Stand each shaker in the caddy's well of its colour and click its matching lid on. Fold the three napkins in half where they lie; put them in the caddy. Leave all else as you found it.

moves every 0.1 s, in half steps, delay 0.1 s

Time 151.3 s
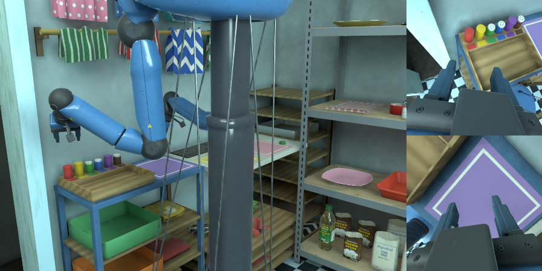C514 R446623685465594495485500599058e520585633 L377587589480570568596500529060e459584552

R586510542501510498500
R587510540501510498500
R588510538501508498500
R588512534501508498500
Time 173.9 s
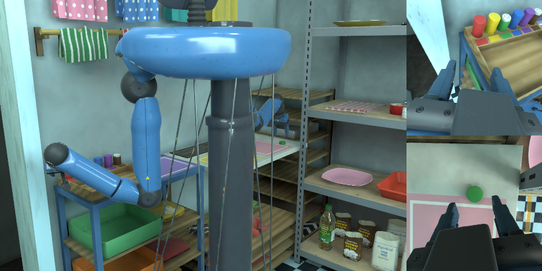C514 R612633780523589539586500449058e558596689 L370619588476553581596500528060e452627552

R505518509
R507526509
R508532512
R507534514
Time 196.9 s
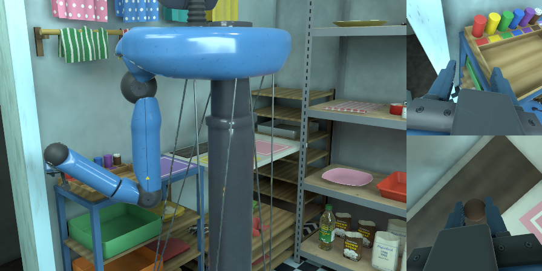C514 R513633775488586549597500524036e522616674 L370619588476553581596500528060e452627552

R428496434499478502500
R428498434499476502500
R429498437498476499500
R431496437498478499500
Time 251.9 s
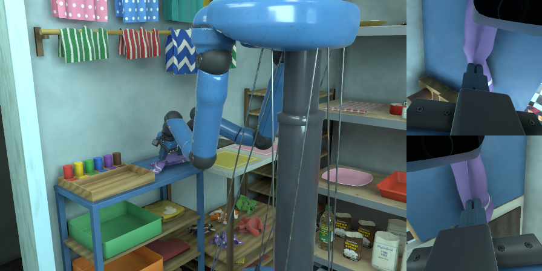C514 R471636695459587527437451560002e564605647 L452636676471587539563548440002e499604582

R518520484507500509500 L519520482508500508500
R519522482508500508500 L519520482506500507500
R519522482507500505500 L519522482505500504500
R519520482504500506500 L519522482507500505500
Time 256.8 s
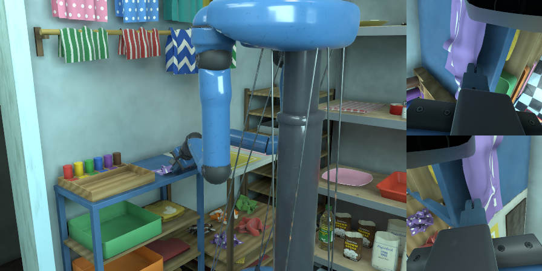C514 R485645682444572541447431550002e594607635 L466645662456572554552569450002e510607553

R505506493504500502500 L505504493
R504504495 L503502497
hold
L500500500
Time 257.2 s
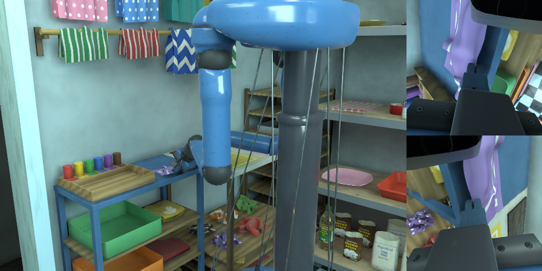C514 R486646681443570542448429548002e597606634 L468646661455570555551571451002e511607550

hold
hold
hold
R496494505499500502516 L497496503500498500516
R494490508 L493492506
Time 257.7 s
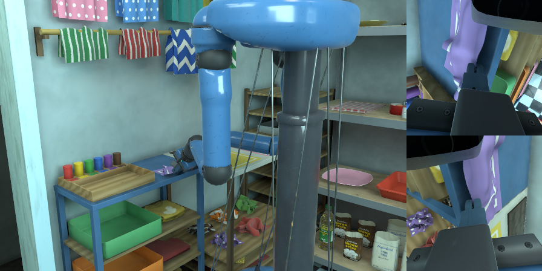C514 R486646681443571542448429548002e597606634 L468646661455570555551571451002e511607550

L494494504
R499498502
R501500503 L497498497
R504500506 L494500493
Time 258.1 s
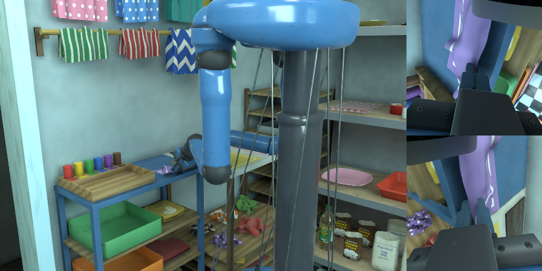C514 R486645682443570542449429548018e596606634 L466645662455571555552571452013e510607552

R509500510 L490500489
R511500514 L484500487
R513502515 L483500484
R513502515 L483502484
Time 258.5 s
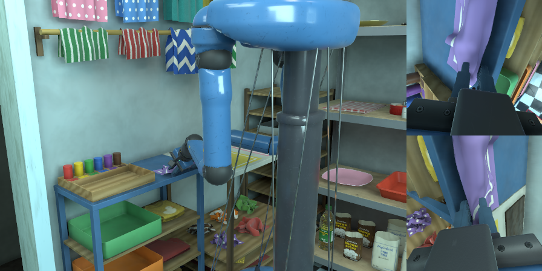C514 R487645684443570542449429548018e597606633 L464645660455570555552571452018e511607550

R513500516500502500500 L483502484
R511500516 L485500485
R509500510 L488500488
R506500507 L492500494
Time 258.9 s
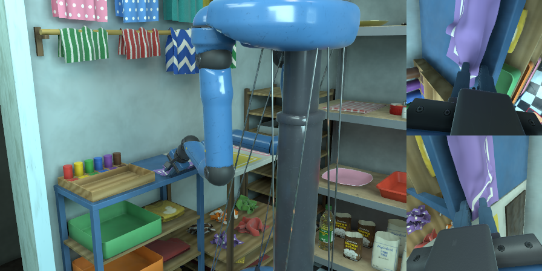C514 R490646688443570542449429549018e597606632 L460646656455570555552571451018e513606548

L495500496
R502500501
hold
hold
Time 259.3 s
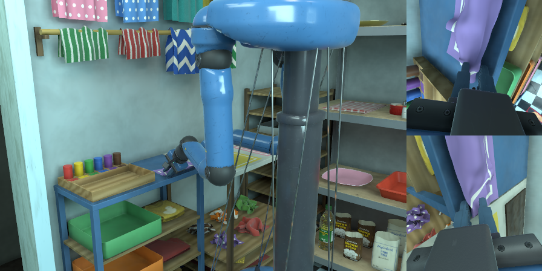C514 R491646689443570542449429549018e598606632 L459646655455570555552571452018e513606548

R500500500500500500494 L499500502499500502494
R499500502 L498500504
R498502504500498500491 L498502504500500500491
R497504503 L498504504
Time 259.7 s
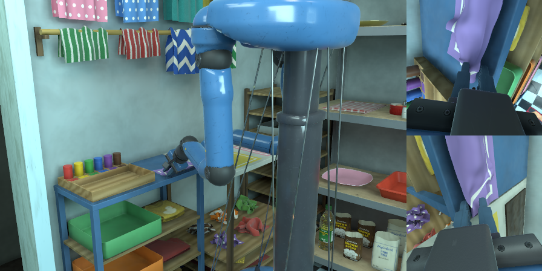C514 R491646689443570542449429549018e598606632 L459646655454570555551571451018e513606548

R497506501500500500493 L498506504
R497504501 L499504502500500500495
R500502500500500500495 L500502500
hold
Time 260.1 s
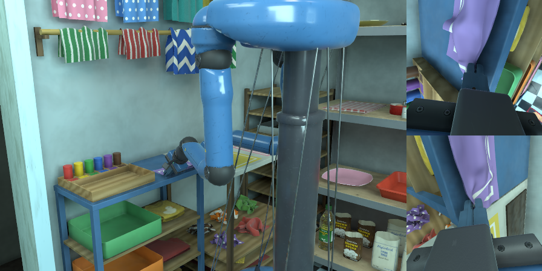C514 R490647689443570542449429549002e597606632 L459647656455570555551571451002e513606548

L500500500
R500500500
hold
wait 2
R499496502498500499500 L500496500
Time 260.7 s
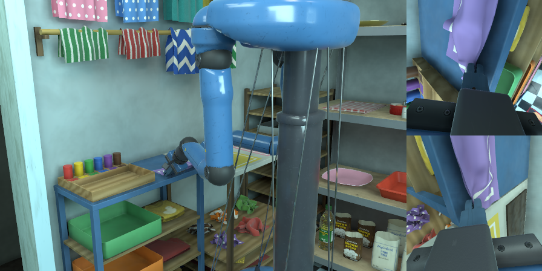C514 R490647689443570542449429549002e597606632 L459647656455570555551571451002e513606549

R497492503497500497500 L497492501498500499500
R496486505495500496500 L494486504495500496500
R495478507494500493500 L491478505494500493500
R492470509492500492500 L491470507493500491500
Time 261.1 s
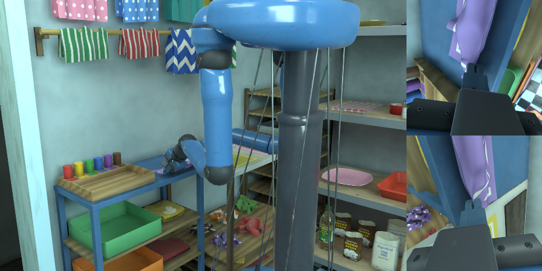C514 R490644690444573540447432551002e595606632 L458644656456572553553569450002e512607550

R489466510491500492500 L488466508491500490500
R488464512491500490500 L484464511491500492500
R487466516493500491500 L482464512491500492500
R484466517491500492500 L481466514491500490500
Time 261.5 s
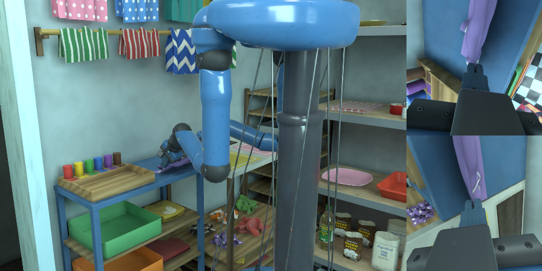C514 R487637693450579535443439554002e588607636 L455637658461578548557562446002e510607557

R481468518491500490500 L480468515491500490500
R480470520490500487500 L479472517490498489500
R480472520489500486500 L479472519488498488500
R480474522488500488500 L477472518488500488500
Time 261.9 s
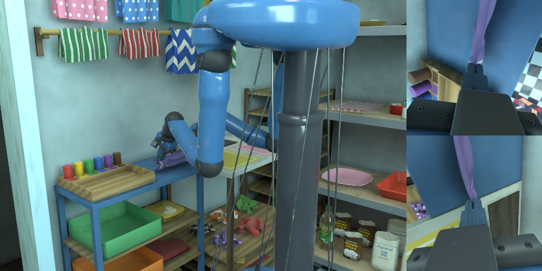C514 R483630697456585529438448559002e576607642 L450630662468585542562553442002e505607568

R478474521488500488500 L477474518488500488500
R478472521490500489500 L476472520490500489500
R480472522491500490500 L478472521491500490500
R480474522491500490500 L479474519491500492500
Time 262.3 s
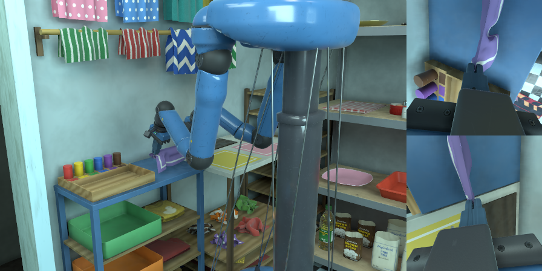C514 R478624701464591522434459563002e563604650 L445624666476590535566542438002e497604581

R478474521491500490500 L477474518489500491500
R478474521491500492500 L477474518490500489500
R480474522491500492500 L479474519491500490500
R484476517492500492500 L482476516492500492500
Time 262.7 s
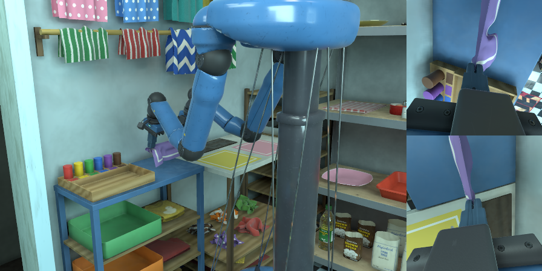C514 R474618706471594515431468565002e552600658 L440618671483594528569532435002e489599592

R486482511494500493500 L485482513493500495500
R492488509 L491488507497500497500
R495492507499500497500 L495492502499500497500
R499496502 L497494501
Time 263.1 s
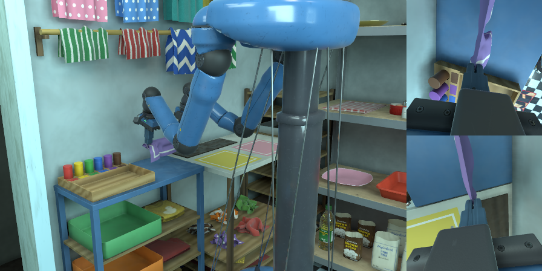C514 R471615709475596511430474566002e545596663 L437615673487596524570526434002e484595599

L499498502
hold
hold
hold
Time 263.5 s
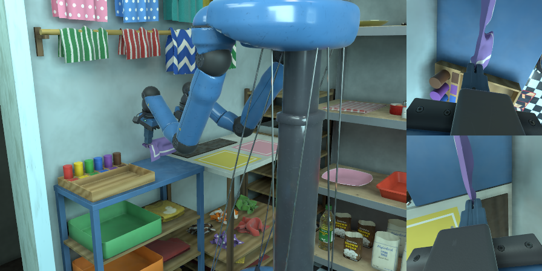C514 R471615709475596511430474566002e545595663 L437615673487596524570526434002e483594599

R499498502 L498500499
R498498504498500499500 L496500500
R498500506 L493500501
R497500507 L491500500
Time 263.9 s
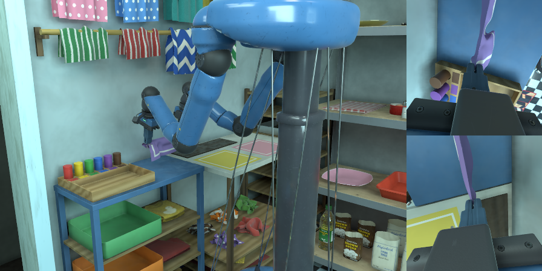C514 R470615710475596511429475566002e544595664 L436615674487596524570526434002e483594599

R496498509500502500500 L490498502
R496498509 L490498502
R498500506 L493498501
R498498504 L496500500
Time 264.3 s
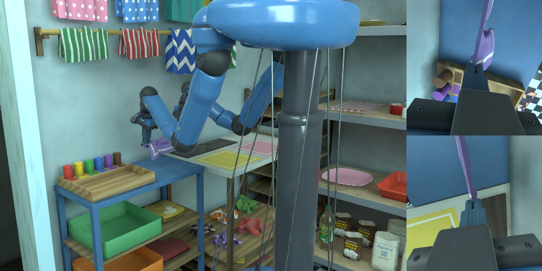C514 R470615711476596511430475567002e543594665 L434615674487596524570526434002e482593600

hold
L498498499
hold
hold
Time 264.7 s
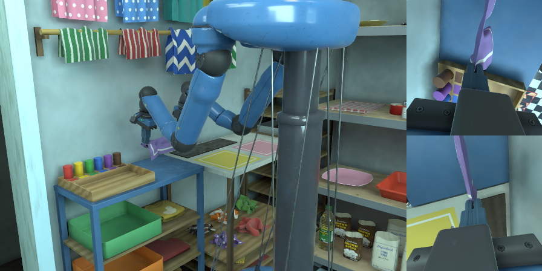C514 R469615712475596511430475567002e543594665 L434615674487596524570526434002e482593600

L501500498498500499500
hold
hold
hold
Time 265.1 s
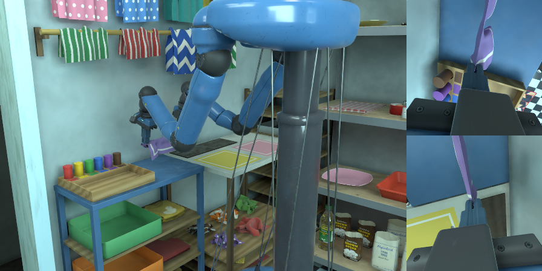C514 R469615712475596511430475567002e543594665 L434615674488596524570525434002e481593600

hold
hold
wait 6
R503500497502500501500 L502500496501500503500
R508500492504500502500 L508500492
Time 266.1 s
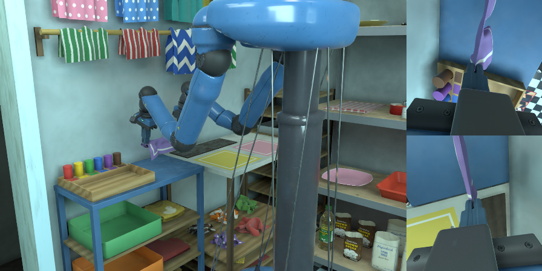C514 R469615712475596511430475567002e543594665 L434615674487596524570526434002e481593600

R516500483505500504500 L516498483503500503500
R524500475504500506500 L522498475506500507500
R528500471506500507500 L526500470506500507500
R531500470508500506500 L530500467506500507500
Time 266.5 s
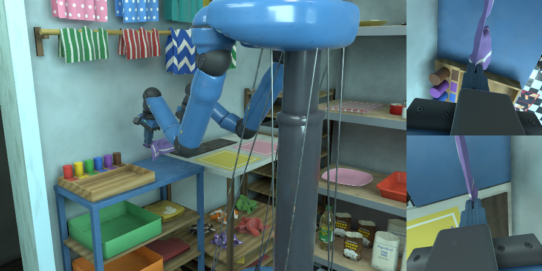C514 R473615708472595514431469566002e547597661 L438615670484595527569531434002e485596596

R531500468508500508500 L530500467508500508500
R530500467508500508500 L530500467508500508500
R531500468508500508500 L530500467508500508500
R531500468508500508500 L530500467508500508500
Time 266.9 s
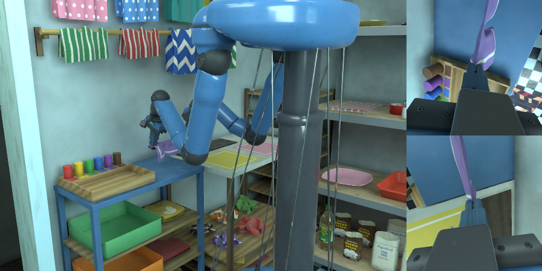C514 R480615700466592520433461564002e557602654 L445615663478592533567538436002e492602587

R530500467508500508500 L530500467507500509500
R531500468508500508500 L531500468505500509500
R531500468508500508500 L532500466508500508500
R532500466508500508500 L530500465508500508500
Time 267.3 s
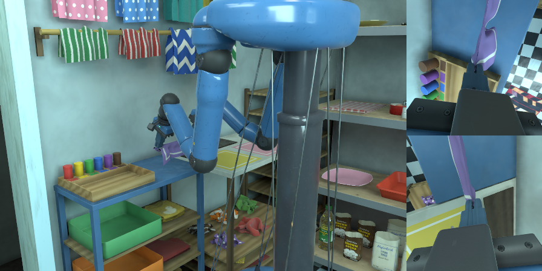C514 R487615693460588525436454561002e568606647 L452615656472588538564546439002e500605576

R532500466508500508500 L530500467508500508500
R530500467508500508500 L530500467508500508500
R529504469509500508500 L530502467509500510500
R528508471509500508500 L529508469509500510500
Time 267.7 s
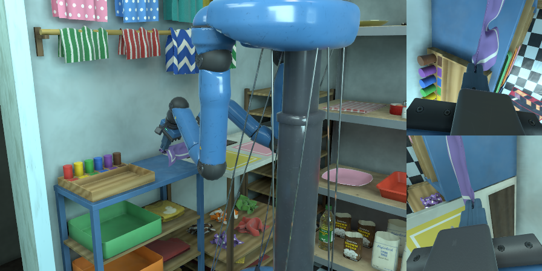C514 R494615685455584531439446558002e580607639 L458615648467584543561554442002e507607563

R526520474503500503500 L525520472501500503500
R522532479495500496500 L520532478494500493500
R513544486491500490500 L512542488491500490500
R505548493491500490500 L505550493491498492500
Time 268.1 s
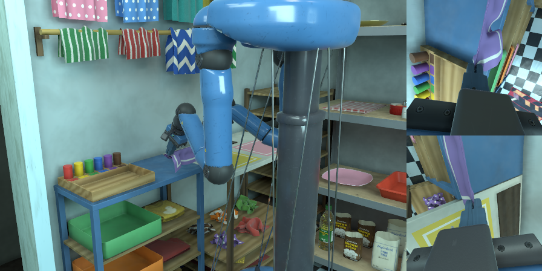C514 R499620680455584531439446558002e591607635 L464620642467584543561554442002e512607553

R503548499491500490500 L502550496489498491500
R502548501490500489500 L501548498488500488500
R495544507485500485500 L493544506487500485500
R488538512482500481500 L486538511484500482500
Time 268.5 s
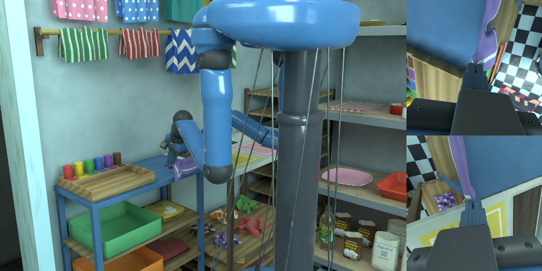C514 R499631680462589524435456562002e591607635 L464631642475590535566543438002e512607553

R479530519481500479500 L479530519481500479500
R474522526481500479500 L474522524479500478500
R473518527481500479500 L472518525478500480500
R473514527481500479500 L472516525480500480500
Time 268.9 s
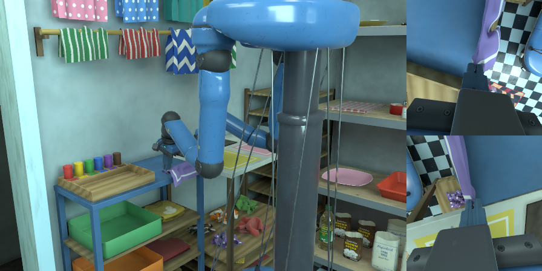C514 R494638684477597510429476567002e577607641 L459638647490597522571523433002e505607566

R474514526481500479500 L472514525480500480500
R474514526481500479500 L472514525480500480500
R474514526479500478500 L474514526479500478500
R474514526479500478500 L474514526479500478500
